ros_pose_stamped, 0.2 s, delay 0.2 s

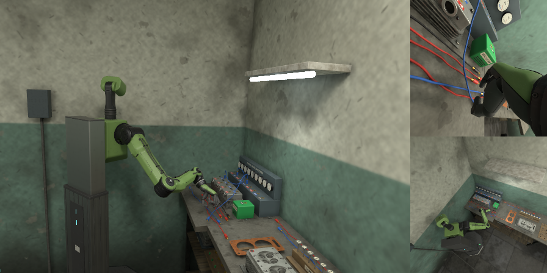R 348 -526 845, -38 -25 -89, 48 -88 4, 15, tips 17 26 106, 17 68 108, 6 43 74, -10 40 66. Base. Camera -885 -1331 1513, 81 57 -16, 58 -81 5
pose: {position: {x: 0.3476, y: -0.5258, z: 0.8450}, orientation: {x: 0.943, y: 0.236, z: -0.221, w: 0.079}}
gripper: {position: 0.0146}
thumb: {thumb_x: 0.0167, thumb_y: 0.0259, thumb_z: 0.1063}
index: {index_x: 0.0171, index_y: 0.0677, index_z: 0.1075}
middle: {middle_x: 0.0065, middle_y: 0.0433, middle_z: 0.0742}
ring: {ring_x: -0.0101, ring_y: 0.0402, ring_z: 0.0665}
base: {forward: 0.0000, left: 0.0000, turn_left: 0.000}

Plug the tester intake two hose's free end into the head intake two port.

pose: {position: {x: 0.2964, y: -0.5527, z: 0.8461}, orientation: {x: 0.930, y: 0.207, z: -0.290, w: 0.094}}
thumb: {thumb_x: 0.0167, thumb_y: 0.0258, thumb_z: 0.1063}
index: {index_x: 0.0167, index_y: 0.0678, index_z: 0.1075}
middle: {middle_x: 0.0065, middle_y: 0.0432, middle_z: 0.0743}
ring: {ring_x: -0.0101, ring_y: 0.0409, ring_z: 0.0661}
